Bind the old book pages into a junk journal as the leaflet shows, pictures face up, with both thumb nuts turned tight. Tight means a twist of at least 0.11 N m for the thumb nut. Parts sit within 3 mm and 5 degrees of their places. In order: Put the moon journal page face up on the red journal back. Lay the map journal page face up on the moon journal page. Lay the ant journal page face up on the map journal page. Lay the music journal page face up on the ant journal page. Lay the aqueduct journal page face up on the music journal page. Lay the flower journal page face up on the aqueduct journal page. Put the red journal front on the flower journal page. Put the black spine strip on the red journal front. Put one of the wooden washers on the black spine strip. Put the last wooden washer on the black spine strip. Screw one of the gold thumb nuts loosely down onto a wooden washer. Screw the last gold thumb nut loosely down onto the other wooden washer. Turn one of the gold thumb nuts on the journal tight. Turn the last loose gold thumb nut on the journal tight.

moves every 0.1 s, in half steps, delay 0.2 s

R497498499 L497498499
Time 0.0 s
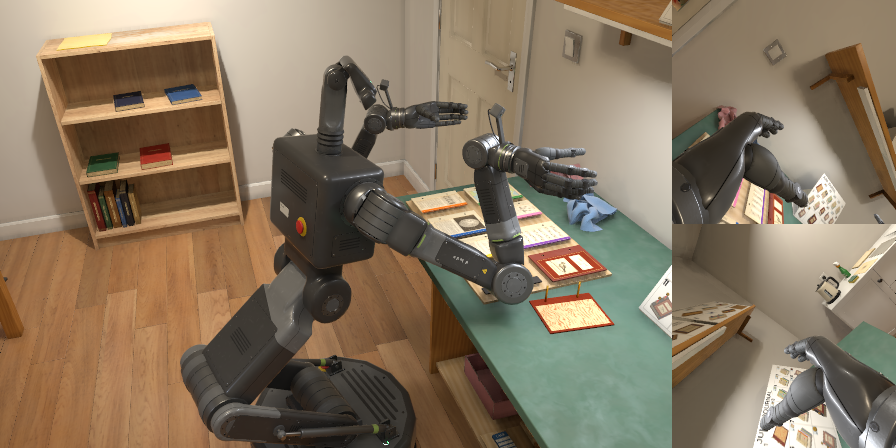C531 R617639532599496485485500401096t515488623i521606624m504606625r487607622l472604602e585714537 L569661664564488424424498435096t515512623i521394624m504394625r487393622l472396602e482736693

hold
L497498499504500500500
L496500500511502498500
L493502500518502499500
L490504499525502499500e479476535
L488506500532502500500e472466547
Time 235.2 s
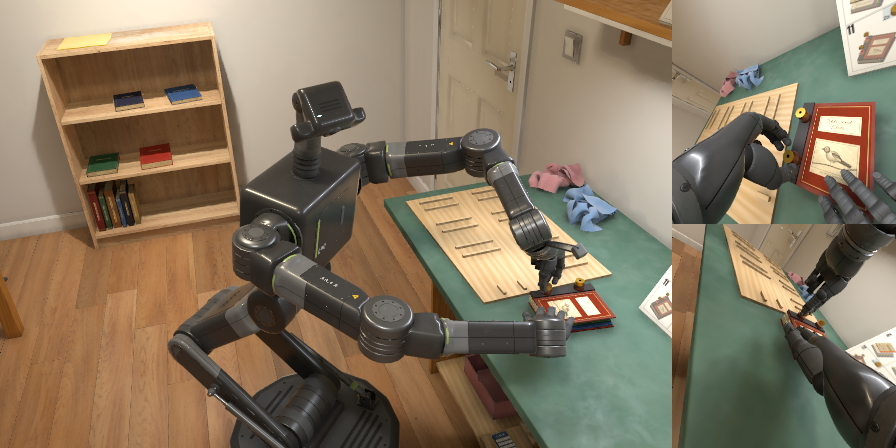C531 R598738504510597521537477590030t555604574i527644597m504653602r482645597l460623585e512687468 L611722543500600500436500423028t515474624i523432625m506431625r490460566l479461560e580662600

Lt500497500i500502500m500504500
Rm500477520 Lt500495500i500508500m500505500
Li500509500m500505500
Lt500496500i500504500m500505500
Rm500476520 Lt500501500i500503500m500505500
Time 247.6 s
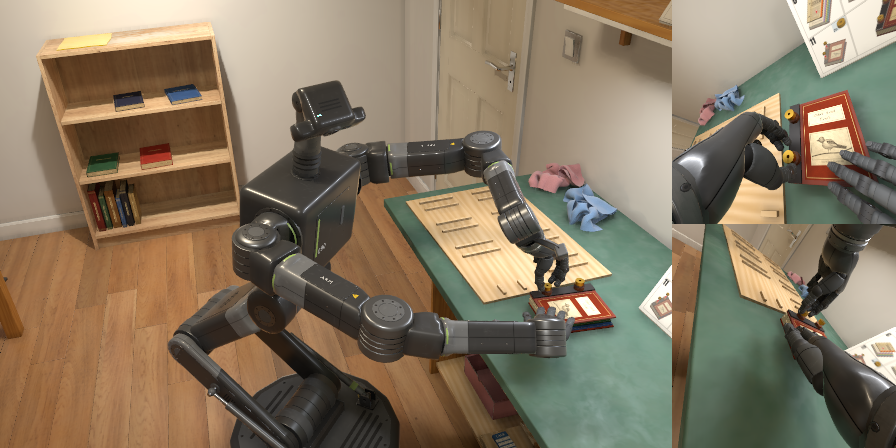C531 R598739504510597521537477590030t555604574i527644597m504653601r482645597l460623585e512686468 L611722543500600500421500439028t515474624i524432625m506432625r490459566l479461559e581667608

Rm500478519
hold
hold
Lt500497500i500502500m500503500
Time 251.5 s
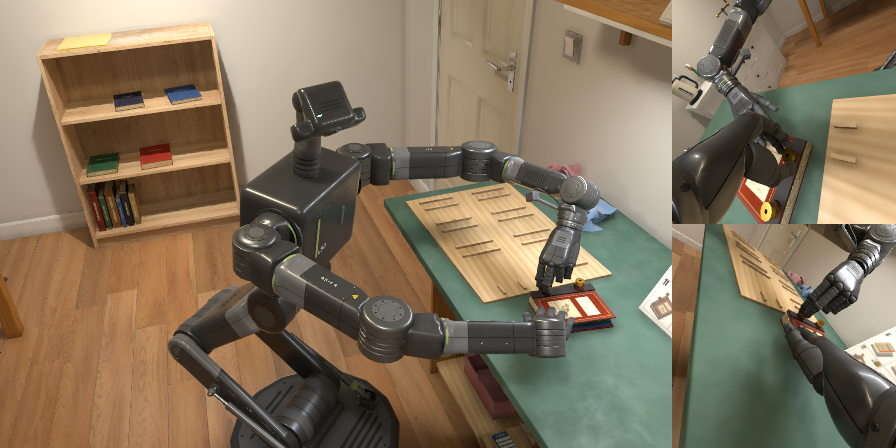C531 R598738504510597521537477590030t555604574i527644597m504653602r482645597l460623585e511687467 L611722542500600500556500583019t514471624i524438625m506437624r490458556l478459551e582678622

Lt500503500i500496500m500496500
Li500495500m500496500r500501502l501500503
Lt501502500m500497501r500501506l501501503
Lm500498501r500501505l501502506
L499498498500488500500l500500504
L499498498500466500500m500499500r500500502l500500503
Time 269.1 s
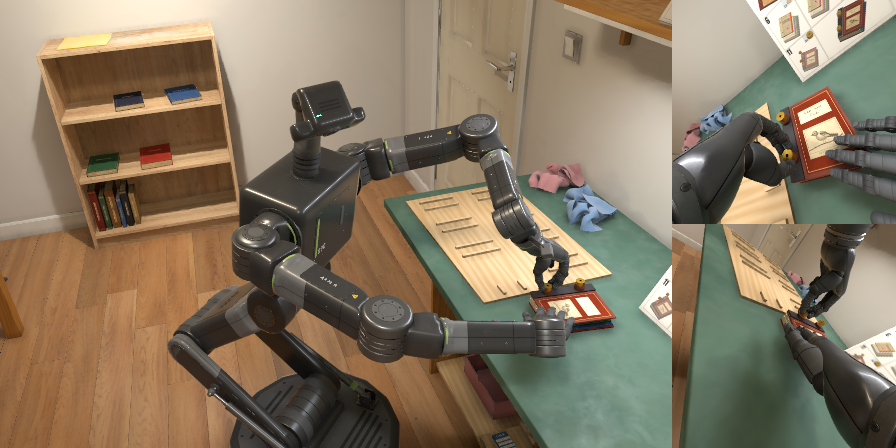C531 R598738504510597521537477590030t555604574i527644597m504653602r482645597l460623585e511686468 L611722542500600500403500476014t516468624i523440625m507439625r490460561l479460555e580658611

L501500502498608501500l500500498e493514590
L501500502497602499500l500499498
L500500500497596499500m499504498r500499499
L500498500497588499500
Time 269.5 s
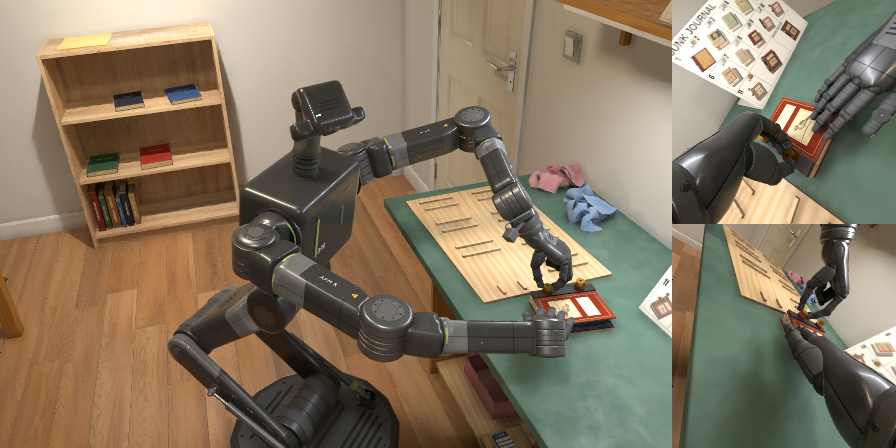C531 R598739504510597521538477590030t555604574i527644597m504654602r482645597l460623585e512687468 L611722542499600501417499556013t516468624i524440625m507439625r490459557l479460552e579660633

L500500500499584498500e498518520
Rm501477519 L501498497499580498500i499504498r499499499
L501498497498580501500e508552493
L501498497498582501500e510576482
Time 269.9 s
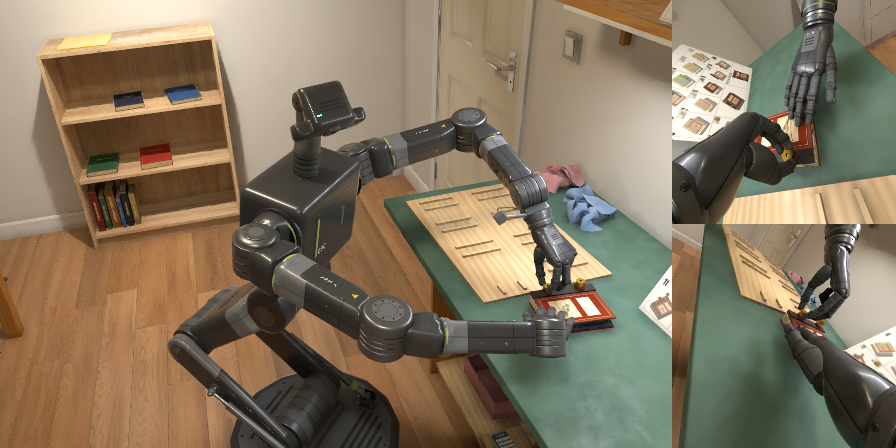C531 R598738504510597521537477590030t555604574i527644597m504654602r482645597l460623585e511687468 L611722542500600501456499590013t516467624i524440625m506439625r490458557l478459552e578663638

L499500498498588501500t498489497r500499499l500500499
L499500498498596501500
L498498497498592501500
L496498498498578501500
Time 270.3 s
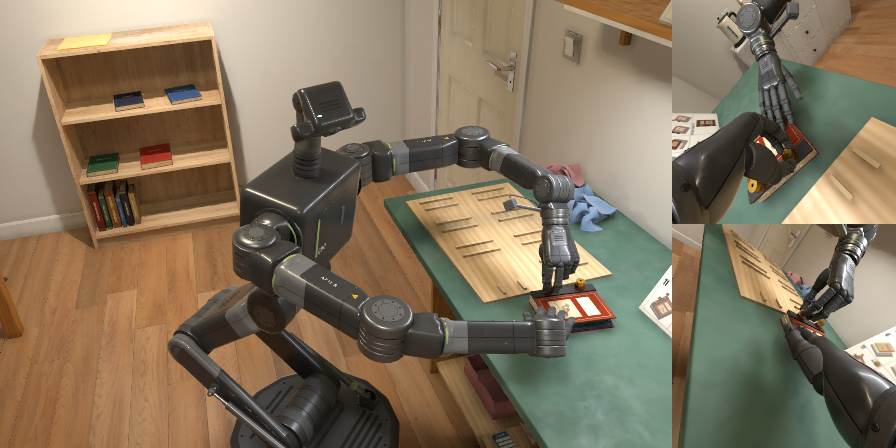C531 R598738504510597521537477590030t555604574i527644597m505653602r482645597l460623585e511687467 L611722543500600501512499599013t517467624i524439625m506439625r490457556l478459551e580674635

L496498498500552500500
L496498498500526500500t497490497m500503499
Lt499495499i500502500m500501500
Rm500478518 Lt501500500i500499500m500499500
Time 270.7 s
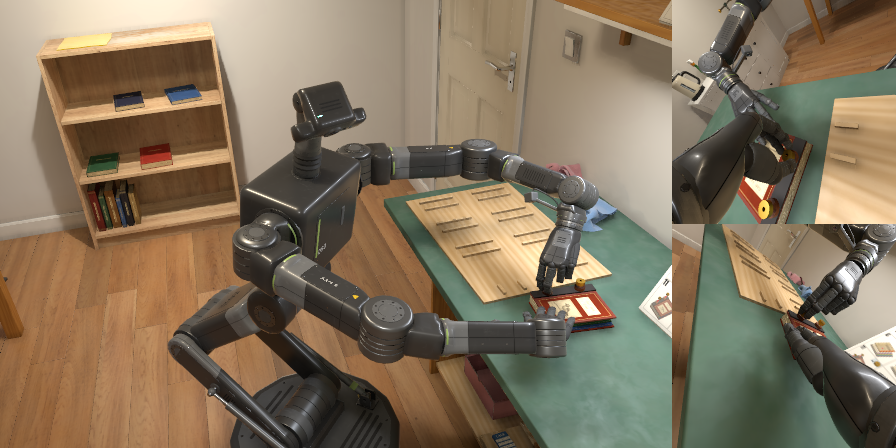C531 R598738504510597521537477590030t555604574i527644597m505653602r482645597l460623585e511687467 L611722543500600500556500583013t516467624i524440625m506439625r490457556l478459551e582678622

Lt500501500
Lt500501500i500498500m500498500
Lt500502500i500497500m500497500
Lt500503499i500496500m500496500
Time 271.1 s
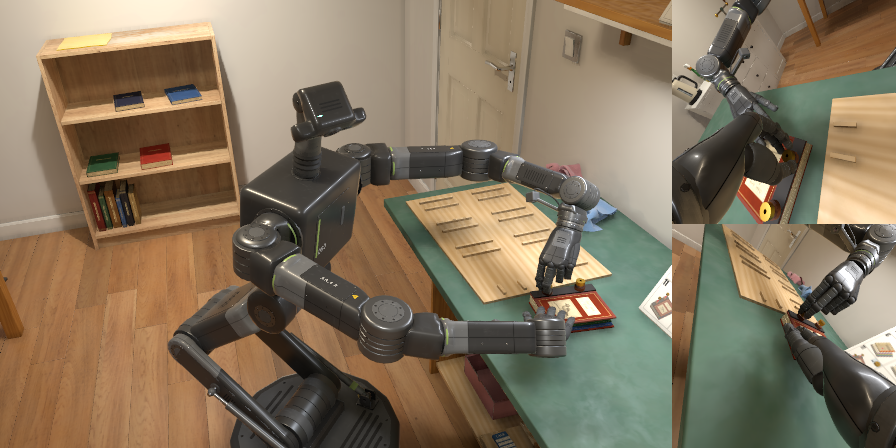C531 R598738504510597521537477590030t555604574i527644597m504653602r482645597l460623585e511687467 L611722542500600500557500582016t517470625i524439625m506438625r490457556l478459551e582678622

Lt499505499i500495500m500496500r500501502l500501501
Lm500496500r500502506l501502505
Lr500501504l501501504
Lt499500500i500499500r500501507l501501506
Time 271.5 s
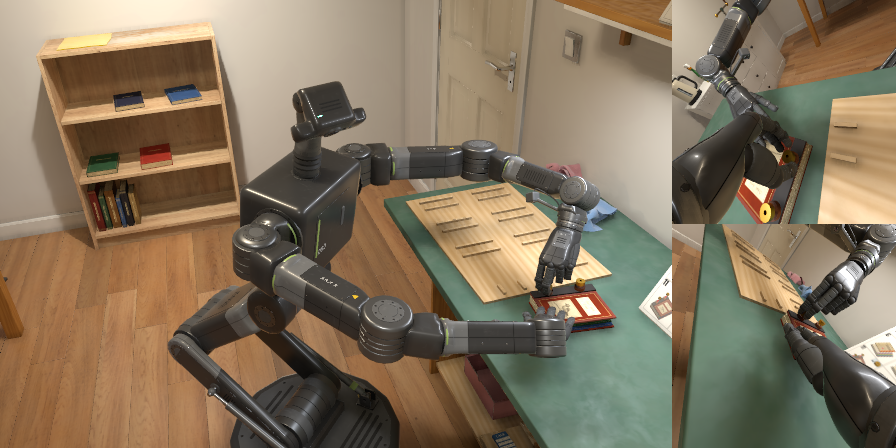C531 R598738504510597521537477590030t555604574i527644597m504653602r482645597l460623585e511687467 L611722542500600500557500582025t516474624i524434625m506434625r490458557l478459551e582678621

Rm500478519 L500500500500484500500
L500500500500462500500r500501505l500501504
L500500500500436500500r500500502l500500502
L500498500500416500500i500499500e489480569
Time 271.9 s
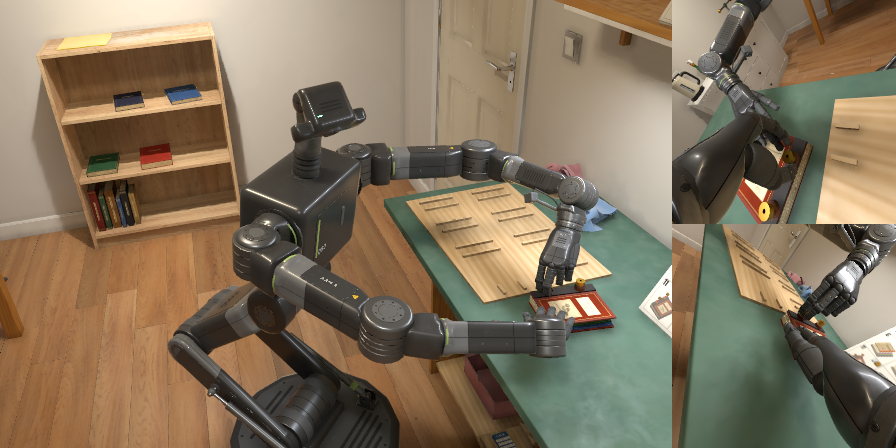C531 R598739504510597521537477590030t555604574i527644597m504654601r482645597l460623585e511687467 L611722542500600500547500589028t515475624i524432625m506432625r490460565l479461558e582678625

L500496500500406500500r500500501
L498496501500408500500
L497498499498412501500
L499498498497414499500
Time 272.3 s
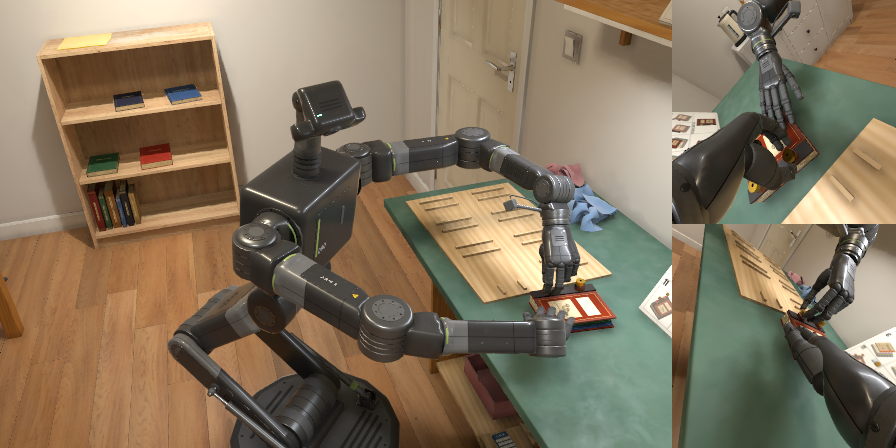C531 R598738504510597521537477590030t555604574i527644597m504653602r482645597l460623585e511686468 L611722542500600501488499599028t515475624i524432625m506432625r490460566l478461559e579673637

L499498498499416498500
L500498500500414500500
L500498500500406500500
Rm501477519 L500498500500398500500
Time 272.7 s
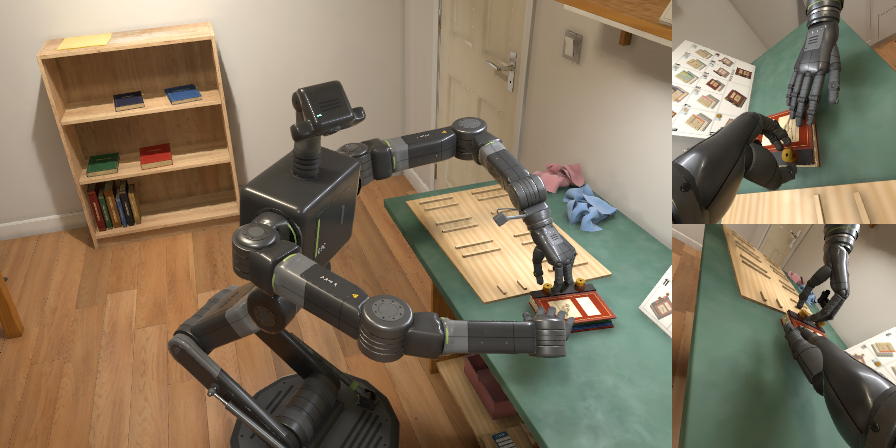C531 R598739504510597521537477590030t555604574i527644597m504654602r482645597l460623585e512686468 L611722542500600500440500580028t515475624i524432625m506432625r490460566l478461559e579670639

L499498498500394500500
L499498498500392500500e511492412
L500500500502390499500
L500498500503390501500
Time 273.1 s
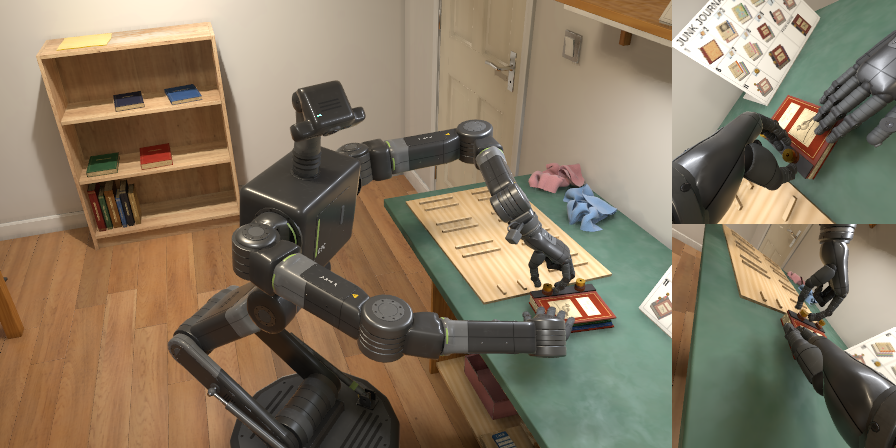C531 R598738504510597521537477590030t555604574i527644597m504653602r482645597l460623585e512686468 L611722542500600499403500523028t515475624i524432625m506432625r490460566l478461559e581668630

L498500501503390501500e497502395
L496500500503400501500e489480407
L496498500503416501500e485464419
L497496502501440502500e487470445
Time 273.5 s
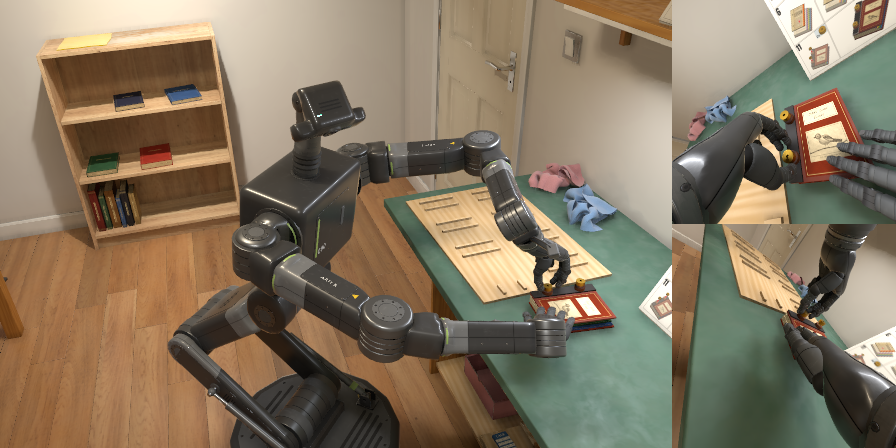C531 R598739504510597521537477590030t555604574i527644597m505653602r482645597l460623585e512687468 L611722543500600499413500450028t515475624i524432625m506432625r490460566l478461559e582668611

L498498501501470502500
L499500503500490500500
hold
L498498501
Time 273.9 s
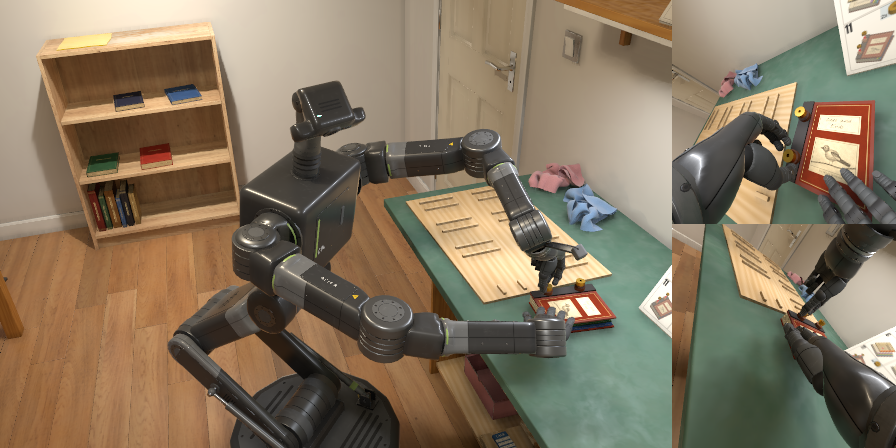C531 R598738504510597521537477590030t555604574i527644597m504653602r482645597l460623585e512686468 L611722543500600500436500423028t515475624i524432625m506432625r490460566l478461559e580663600

Lt500499500
Lt500494500i500506500m501506500
Lt500493501i500508501m501507501
Lt500496499i500501500m500501500r500500499
Lt501492498i499502499m500502499r500500497l501500498
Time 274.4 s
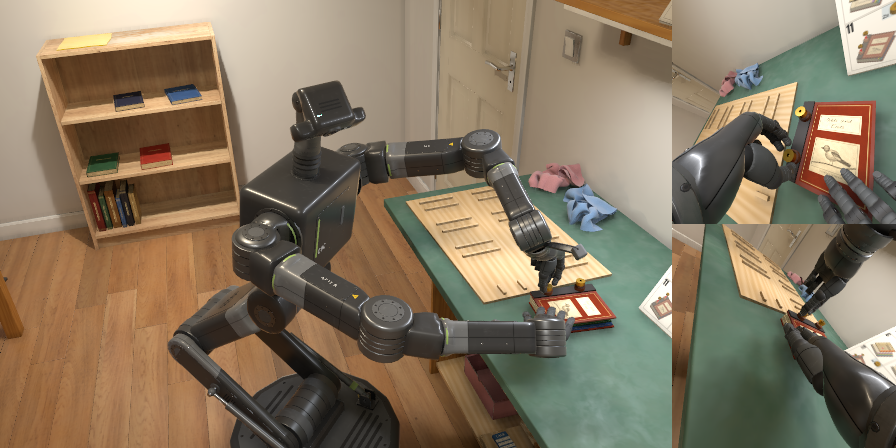C531 R598738504510597521537477590030t555604574i527644597m504653602r482645597l460623585e511686468 L611722543500600500436500423023t515472624i524434625m506435625r490460566l478461559e580663599

Lt501487496i499503498m499504498
Lm500505498r500500497l501500497
Lt501488496i500504499m500504498r500500497
Lt502488497i499505499m500503499r500500497l501500498
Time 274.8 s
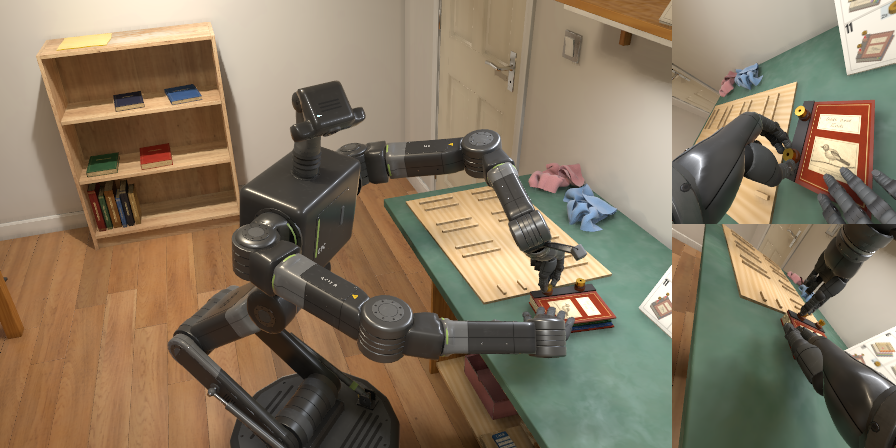C531 R598738504510597521537477590030t555604574i527644597m504653602r482645597l460623585e511686468 L611722542500600500436500423014t515467624i523438624m506439624r490460563l479461557e580663599

L504498502500518500500r500500497l500500498e499480510
L504498502500542500500i499505499r500500497l500500498e500466523
L504498502500570500500t502488496m500503499l500500498
L504500502500592500500r500499497l500499498
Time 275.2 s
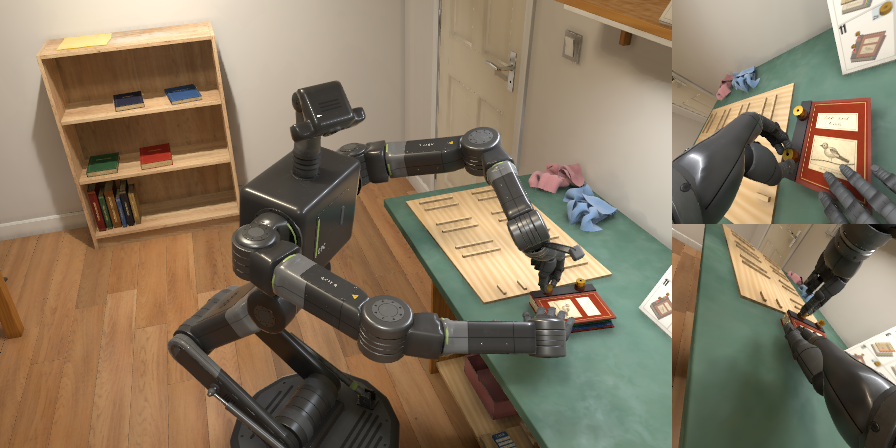C531 R598738504510597521537477590030t555604574i527644597m504653602r482645597l460623585e512686468 L611722542500600500427500432013t515467624i523438625m506440624r490460560l479461554e579659601

L504500502500604500500t500488496l500499498
L503498501500608500500
L503498501500608500500
L502498499498610501500t498488496m500501500r499499499l500499499e494512596
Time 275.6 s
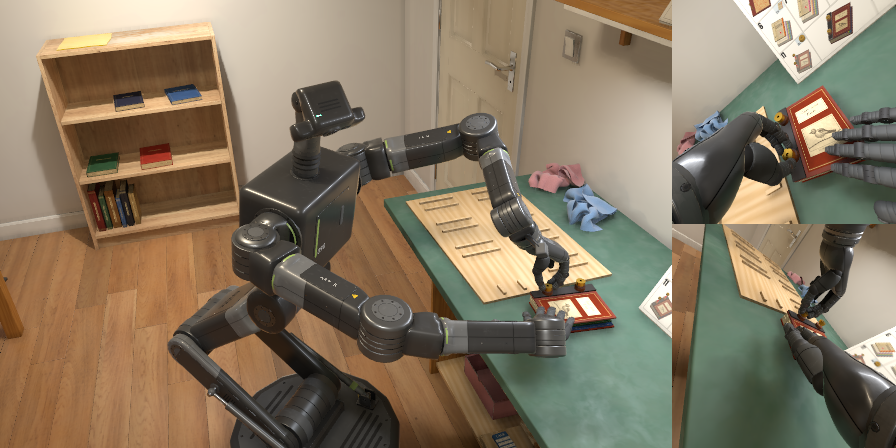C531 R598738504510597521537477590030t555604574i527644597m504653602r482645597l460623585e512686468 L611722542499600501400499493013t517467624i523438625m506441623r490459557l479460552e580658618

L500498500497604499500
L500498500497600499500
L501498497497592499500m500502499r500498499
Rm500478518 L501498497497588499500
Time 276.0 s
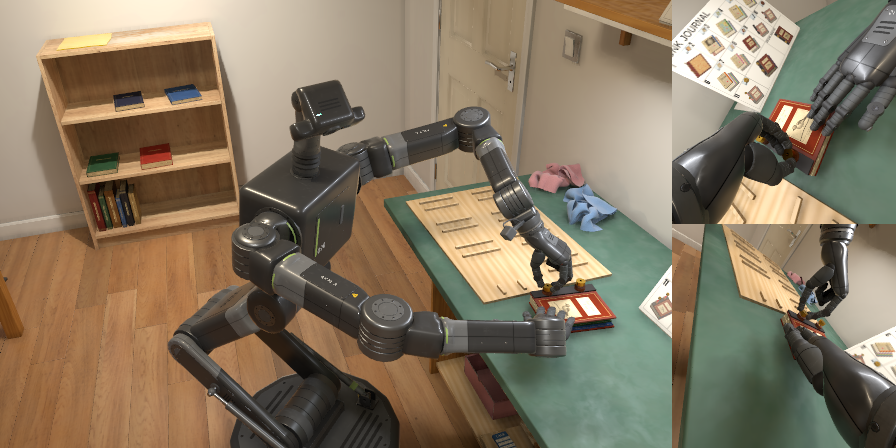C531 R598738504510597521537477590030t555604574i527644597m505653602r482645597l460623585e512686468 L611722543499600501416499554013t517466624i523438625m506440624r490458556l478459551e579660632

L501498497497582499500
L501498497500582500500
L498498497500580500500t496489496e508546486
L498498497498584501500e510566473
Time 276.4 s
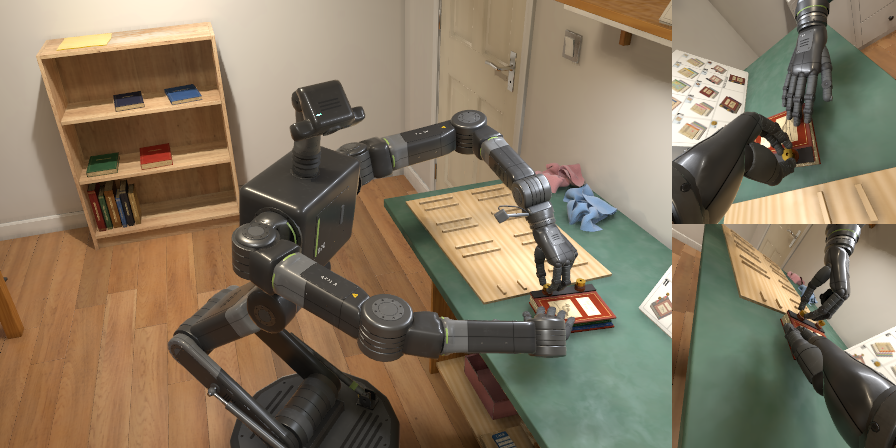C531 R598738504510597521537477590030t555604574i527644597m504653602r482645597l460623585e512686468 L611722543500600501467499595012t517466624i523438625m506440624r490457556l478459551e579666638

L498498497498592501500
L496498498498600501500
L495498496498588501500
L495498496498568501500
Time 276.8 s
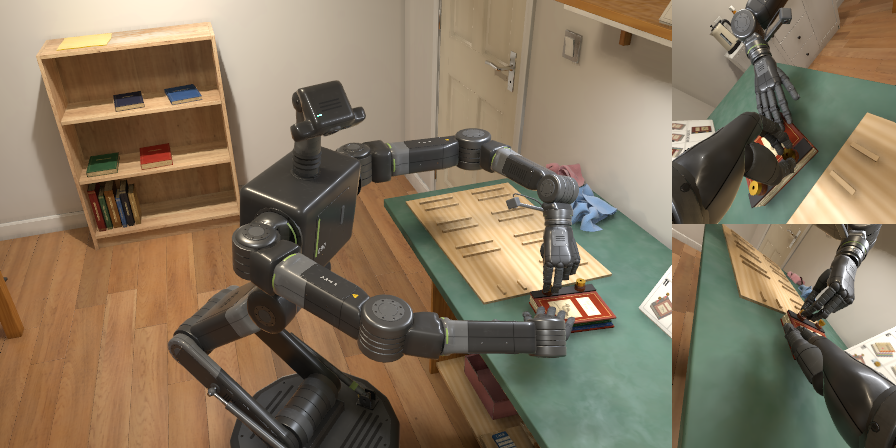C531 R598738504510597521537477590030t555604574i527644597m504653602r482645597l460623585e511687468 L611722543500600501528499596012t517466623i523438625m506440624r490457556l478459551e581676630

L494498497498538501500
Rm500479519 L495498499500516500500t497492498i500504499m500501500
Lt499498500i500501500
Lt500501500i500499500m500499500
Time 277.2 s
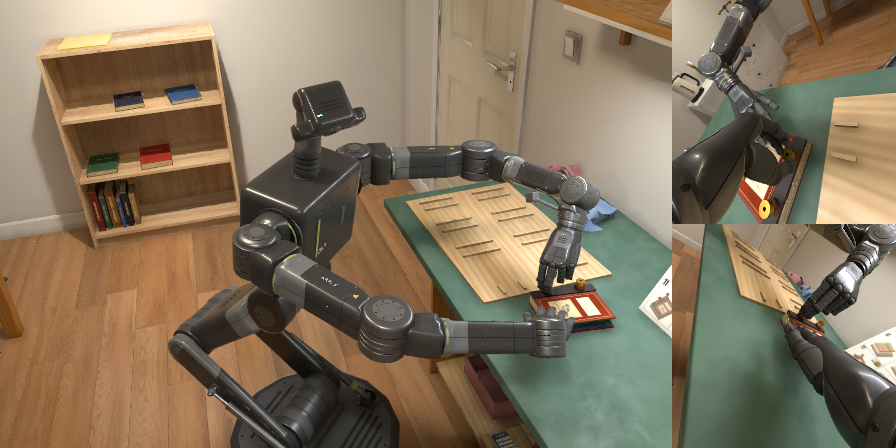C531 R598739504510597521537477590030t555604574i527644597m505653602r482645597l460623585e511687467 L611722542500600499555501583013t516466623i523438625m506440624r490457556l478459551e582678622

Rm500479518 Lt500501500i500498500m500498500
Rm500480518 Lt500501499i500497500m500497500
Lt500501499i500497500m500497500
Lt500502500i500497500m500497500
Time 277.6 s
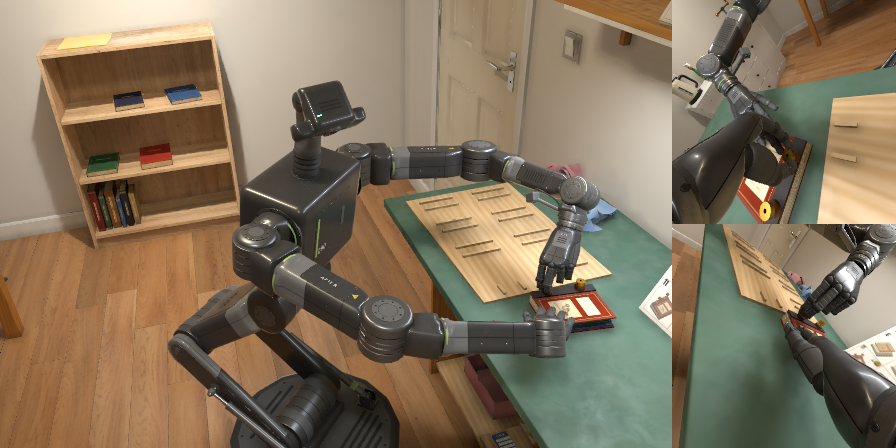C531 R598739504510597521537477590030t555604574i527644597m504654602r482645597l460623585e511687467 L611722542500600500556500583017t517469624i523437625m505439624r490457556l478459551e582678621

Rm500480517 Lt500502500
Lt500502500
Li500499500m500499500r500501502l500501502
Rm501478518 L500498500500494500500t499502500i500499500m501498500r500504503l501503503
L500498500500474500500t499502501m501497501r500501505l501502505
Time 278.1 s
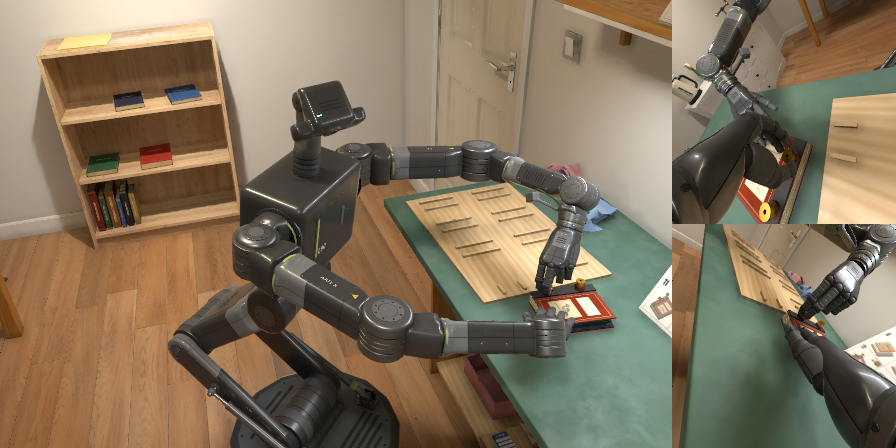C531 R598739504510597521537477590030t555604574i527644597m504654601r482645597l460623585e511686467 L611722542500600500556500583023t516472624i523434625m505435624r490457556l478459551e582678621

L500498500500450500500i500499500r500501503
L500500500500426500500r500499505
L500498500500410500500l500500502e489480569
Rm500478519 L498498501500406500500
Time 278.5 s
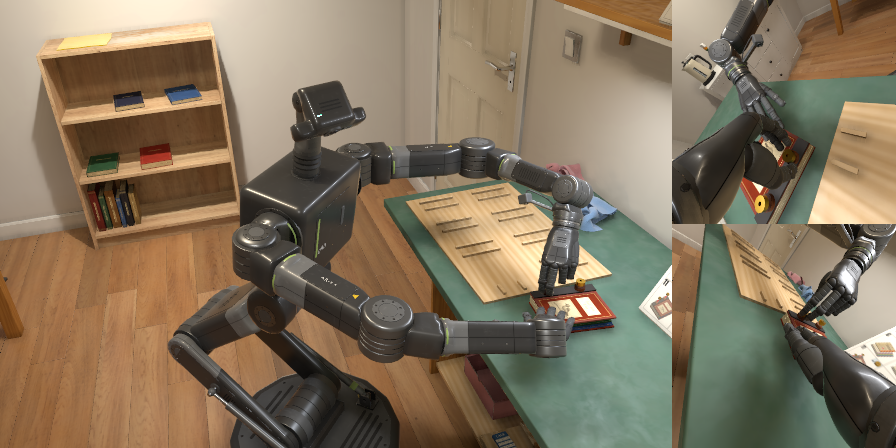C531 R598739504510597521537477590030t555604574i527644597m504653602r482645597l460623585e511686468 L611722542500600500535500594027t516474624i523433625m506432625r490459561l479461556e581678626

L497496499500410500500r500500502l500500502
L499498498498414501500
L499498498498414501500l500500502
Rm501478519 L500498500500412500500r500501501
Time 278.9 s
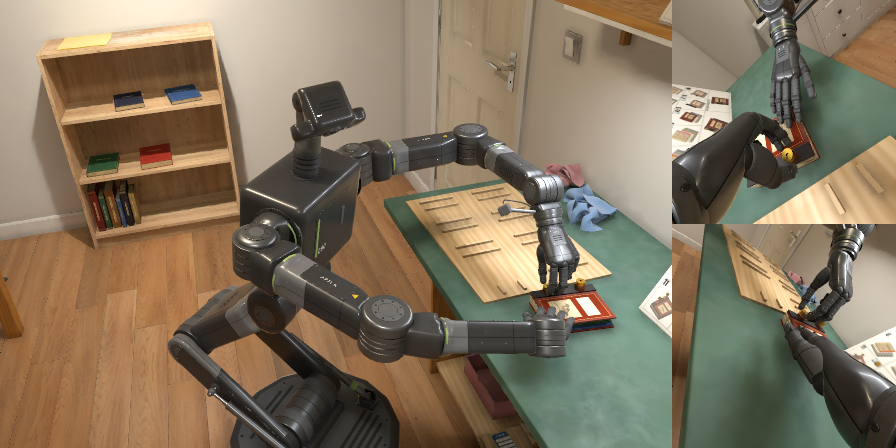C531 R598739504510597521537477590030t555604574i527644597m504653602r482645597l460623585e511687467 L611722542500600501466499594027t516474625i523432625m506432625r490459565l478461558e579672639

L500498500502406499500
L500498500500402500500r500501501
L499498498500396500500
L500498500502392499500
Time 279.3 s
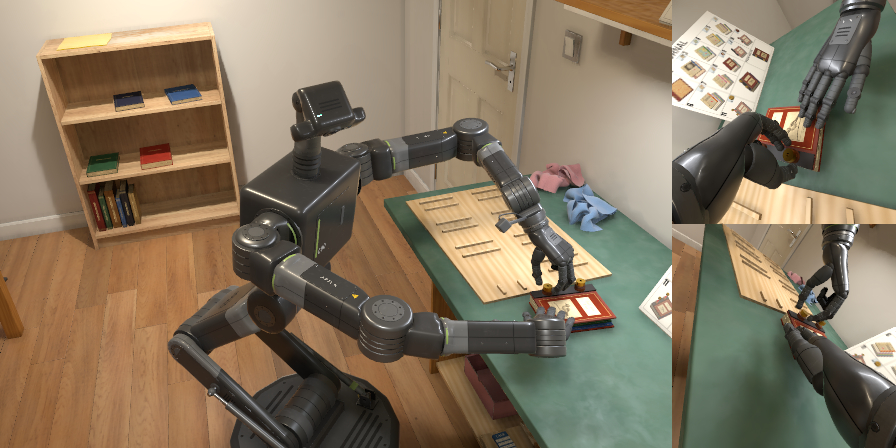C531 R598739504510597521537477590030t555604574i527644597m504654602r482645597l460623585e511687467 L611722543499600500422499562027t516474625i523432625m506432625r490460566l478461560e579669637

L500498500502390499500e509492404
L498500501502390499500
L498498501502392499500
L496502500503394501500e493490400
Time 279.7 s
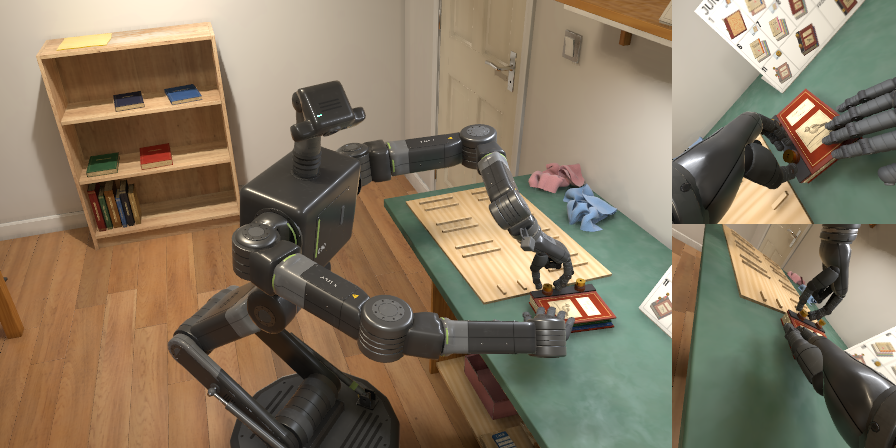C531 R598739504510597521537477590030t555604574i527644597m505654602r482645597l460623585e512687468 L612722543500600499400500492027t516474625i523432625m506432625r490460566l478461560e582668623

L496500500504408502500e487470410
Rm500477519 L496496500503430501500e486464432
L498496501501458502500
L498498501
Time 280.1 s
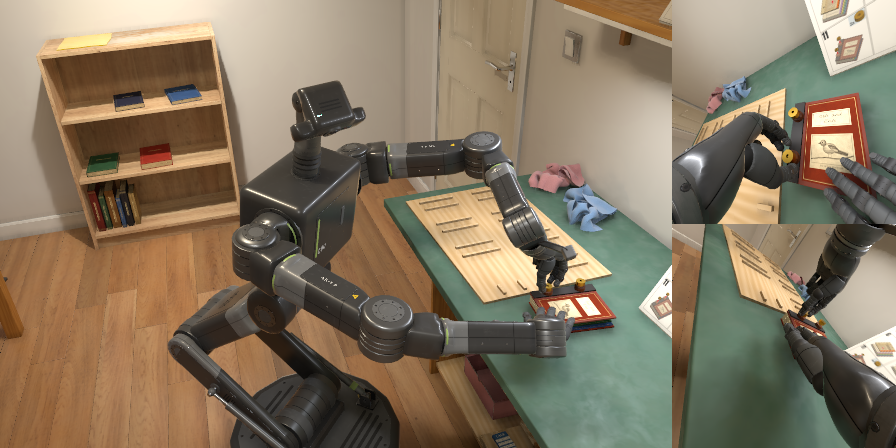C531 R598739504510597521537477590030t555604574i527644597m505654601r482645597l460623585e512687468 L611722543500600500427500431027t516474625i523432625m506432625r490460566l478461560e581666604

hold
hold
hold
Lt499494500i500503501m500504501
Li500509501
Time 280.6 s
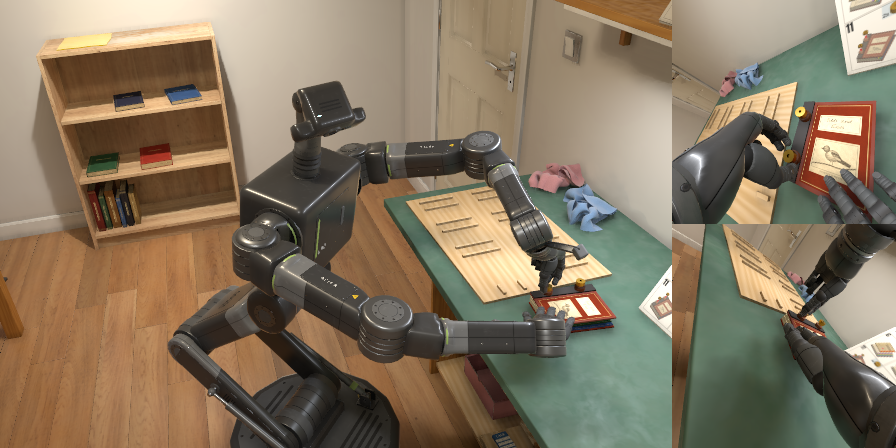C531 R598738504510597521537477590030t555604574i527644597m504653602r482645597l460623585e511687467 L611722543499600500436500423027t516474625i523432625m506432625r490460566l478461560e580664599

Li500504500m500505500
Lt500500499i500506500m500506500
Lt500496499i500502499m500502499
Lt501490497i499504498m500503498r500499498l501500498
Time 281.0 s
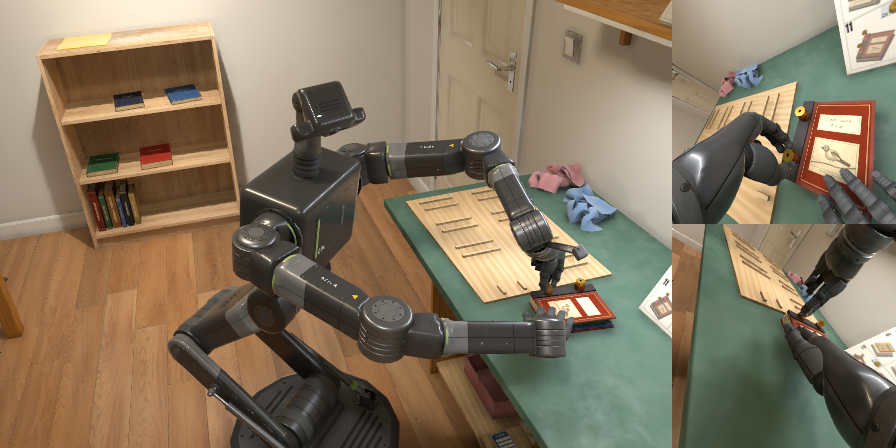C531 R598738504510597521537477590030t555604574i527644597m504653602r482645597l460623585e511687467 L611722543499600500436500423018t515470625i524438626m506438626r490460566l478461560e580664599

Lt501485496i499506497m500504497r500500497
Lt501485496l501499497
L501498502499510498500r500500497e499486503
L501498502499532498500r500500497l501500497e499468522
L502498503500558500500r500500497l500500498
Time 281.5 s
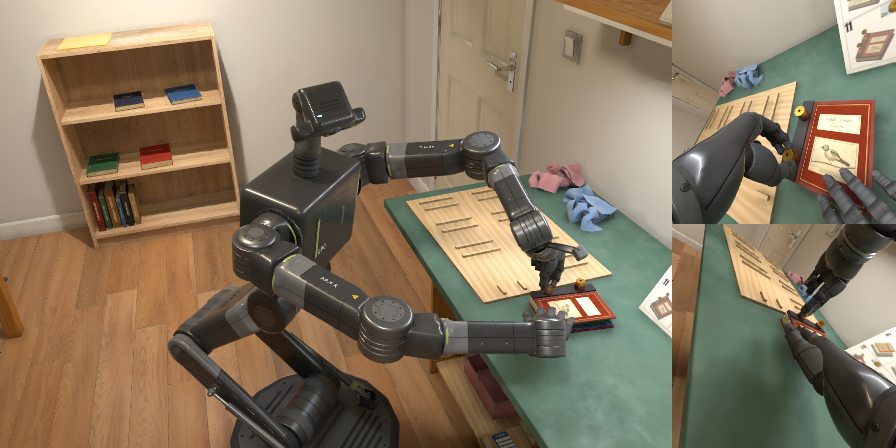C531 R598738504510597521537477590030t555604574i527644597m504653602r482645597l460623585e511687467 L611722542499600500436500423014t515468624i524440625m507440624r490460564l479461557e580664599

Rm501478519 L504498502500584500500r500500497l500500498
L503498501500600500500r500500497l500500498
L503498501500608500500
L501498502500610500500t499487496r500499498l500499498
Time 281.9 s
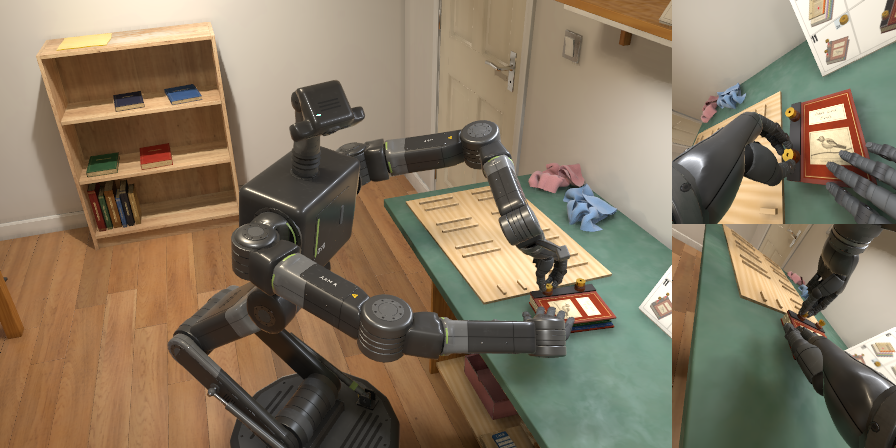C531 R598738504510597521537477590030t555604574i527644597m504653602r482645597l460623585e512686468 L611722543500600500413500451013t516468624i524439625m506441624r490460560l479460555e580659607

L500498500497608499500e496510595
L502498499497608499500t496488496
L499498498498604501500r499499499l500499499
L499498498497600499500e491516556
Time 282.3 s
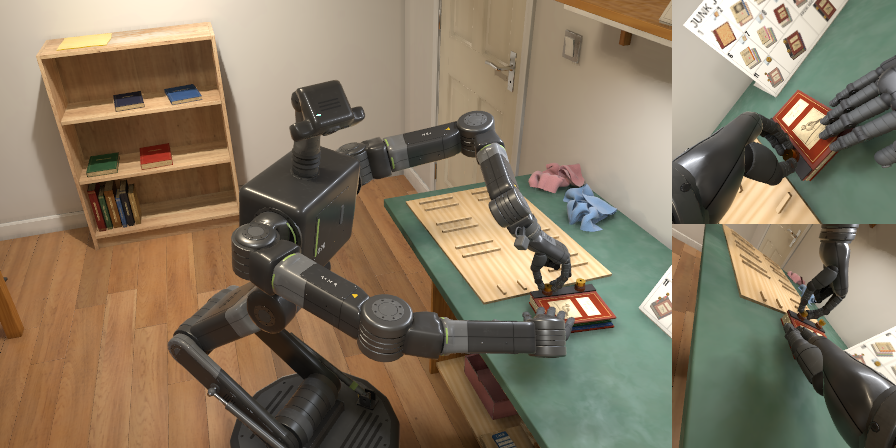C531 R598739504510597521537477590030t555604574i527644597m504654602r482645597l460623585e512687468 L611722543499600501405499531012t518467624i524440625m506441623r490459558l479459552e580661630

L499498498497592499500t495489497m500502500l500499499
L499498498497584499500t495493497i499504499m500500501r500499499
L499498498500580500500
L499498498499580498500t495492497r500498499e507544489
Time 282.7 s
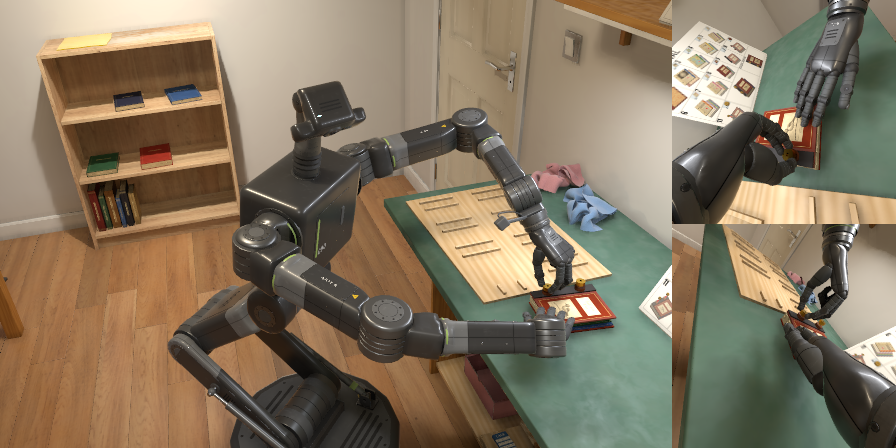C531 R598739504510597521537477590030t555604574i527644597m505654602r482645597l460623585e511687467 L611722543500600501439499579012t518467624i524439625m506441624r490458557l478459551e578663638

Rm500477519 L498498497499582498500e509564476
L499498498500590500500t496490497m500503498e511568456
L500500500500598500500t496489497i500505499m500504498
L499500498500592500500t497487496m500505497
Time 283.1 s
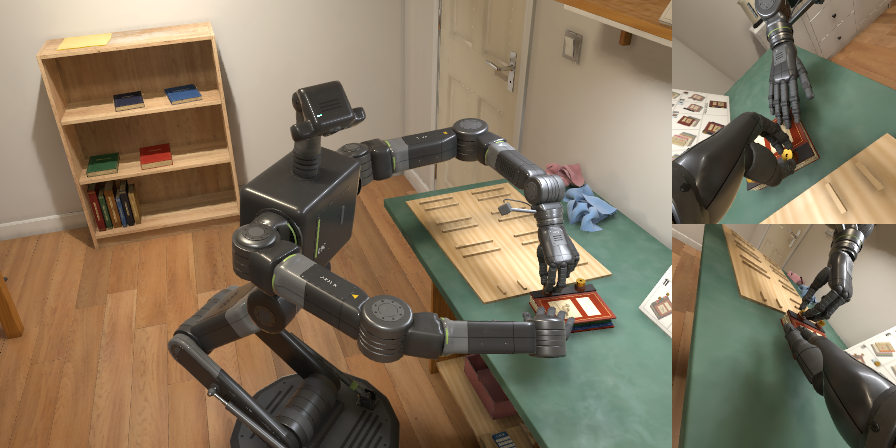C531 R598738504510597521538477590030t555604574i527644597m504653602r482645597l460623585e511686468 L611722542500600500498500600014t516468624i523440625m506439625r490457556l478458551e580675634

L496498498500576500500i499506498m500504498
Rm500478518 L495498499500546500500
L495498499501520502500t498490497i499505498m500503499
Lt499496499i500502500m500501500
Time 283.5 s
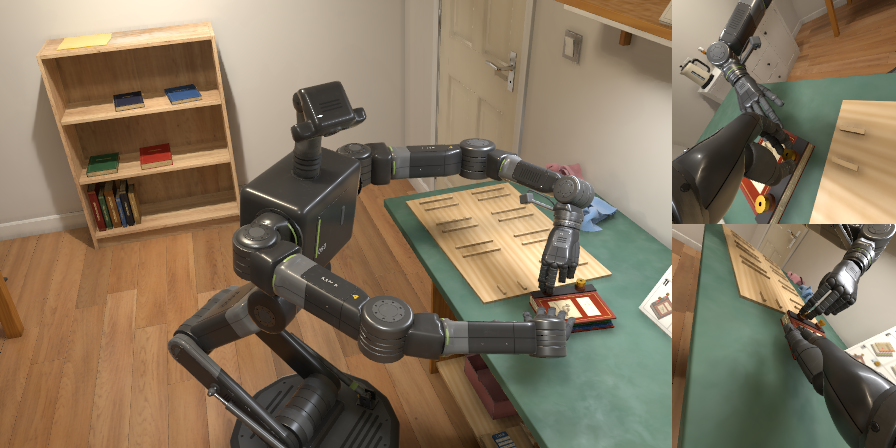C531 R598738504510597521537477590030t555604574i527644597m505653602r482645597l460623585e511687467 L611722542500600500549500587012t515467624i524440625m506440624r490457556l478458551e582679624

L496498498502502499500t500501500i500499500m500499500
Li500498500
Lt500501500i500497500m500498500
Rm500479518 Lt500501500i500497500m500497500
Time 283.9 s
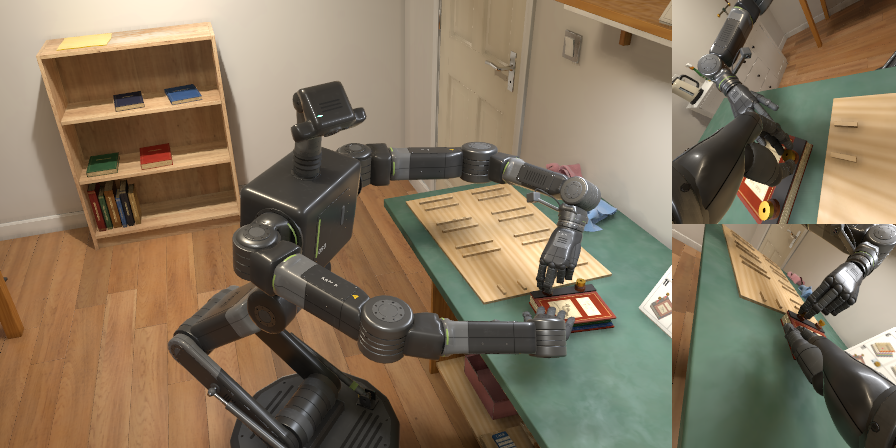C531 R598738504510597521537477590030t555604574i527644597m504653602r482645597l460623585e511687467 L611722542499600499556501583014t515469624i524440625m506440624r490457556l478458551e582679621

Lt500503499i500495500m500495500
Lt500505500i500495501m500495501r500500503l500500503
Lt500505500i500496500m501496501r500502506l501502505
Lt500502501i500498500m501497501r500503507l500502503
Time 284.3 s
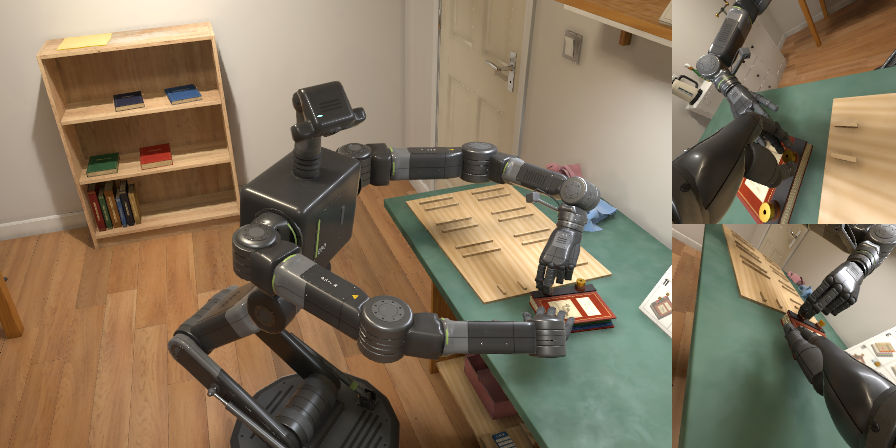C531 R598739504510597521537477590030t555604574i527644597m504653602r482645597l460623585e511687467 L611722542500600500556500583020t515471624i524436625m506437624r490457556l478458551e582679621

Lr500501504l501502505
L498498501500482500500m500499500r500500502
L501498502500458500500r500500502l501501504
L501500502500430500500r500500502l500500502e493488564
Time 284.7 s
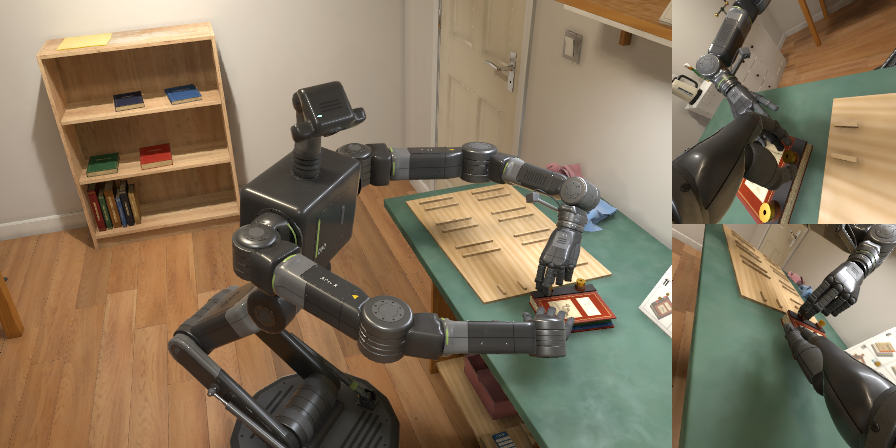C531 R598739504510597521537477590030t555604574i527644597m504654602r482645597l460623585e511687467 L611722542500600500556500583028t515475624i524432625m507432625r490459562l478460555e582679621

L501500502500412500500
L498498501500406500500r500501501
L497498499500410500500r500501501
Rm501478518 L499498498500412500500
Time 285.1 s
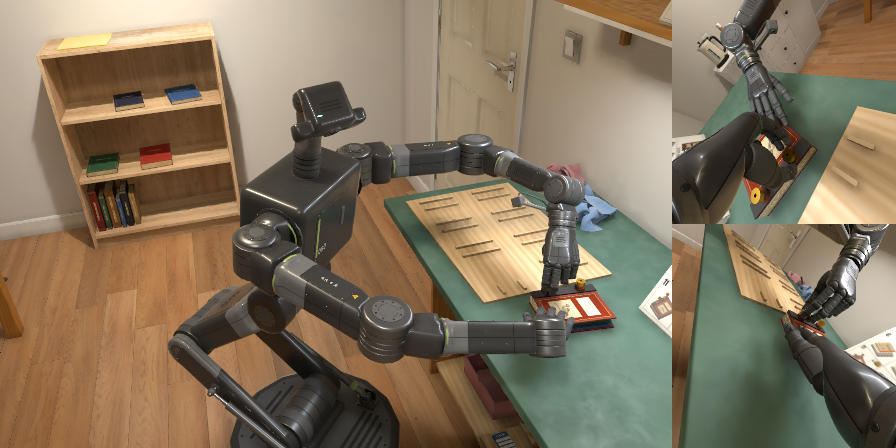C531 R598739504510597521537477590030t555604574i527644597m504654602r482645597l460623585e511687467 L611723542500600501508499600028t515475625i524432625m506432625r490459565l478461559e580676635

L499498498498412501500r500500501
L500498500497414499500
L498498501500408500500
L500498500500402500500
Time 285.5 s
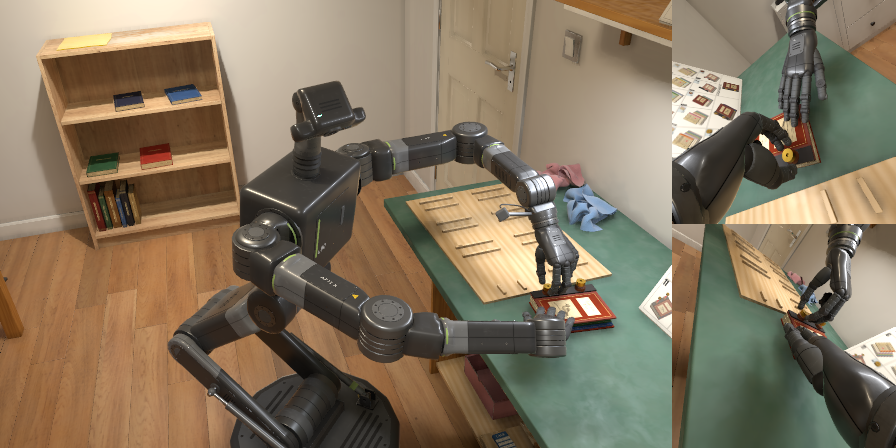C531 R598738504510597521537477590030t555604574i527644597m504653602r482645597l460623585e511687467 L611722542500600501456499590028t515475625i524432625m506432625r490460566l478461559e579672639

L499498498500396500500
L499498498502394499500
L499498498502392499500e510490411
L500498500502392499500
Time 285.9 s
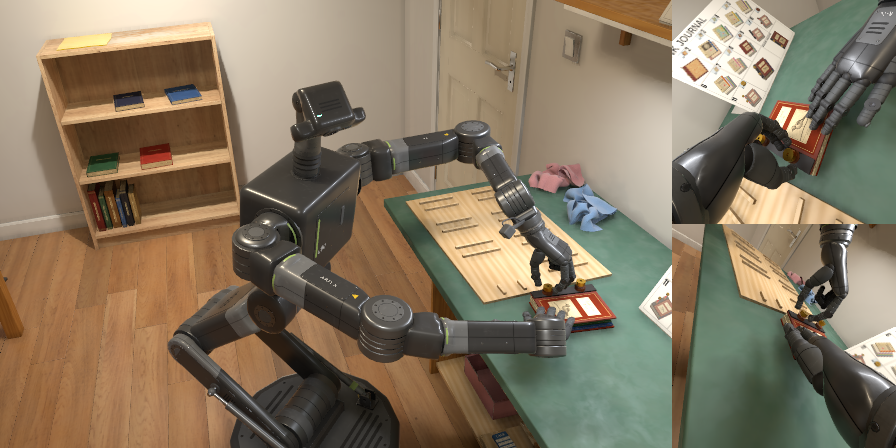C531 R598738504510597521537477590030t555604574i527644597m504653602r482645597l460623585e512687467 L611723543499600500410500543028t515475625i524432625m506432625r490460566l478461559e580670633

Rm501479519 L498498501503390501500
L496500500503390501500e493484397
L496500500503404501500e488464408
Rm500479519 L498496501503422501500e484458426
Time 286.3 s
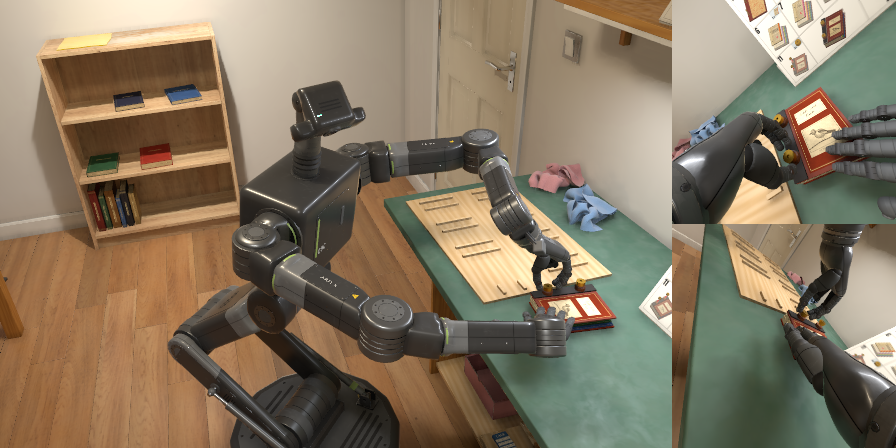C531 R598739504510597521537477590030t555604574i527644597m504653602r482645597l460623585e512687468 L612722543500600499404500471028t515475625i524432625m506432625r490460566l478461559e582670615

Rm500480518 L498498501501450502500e488474452
Rm500480518 L498496501500476500500
hold
hold
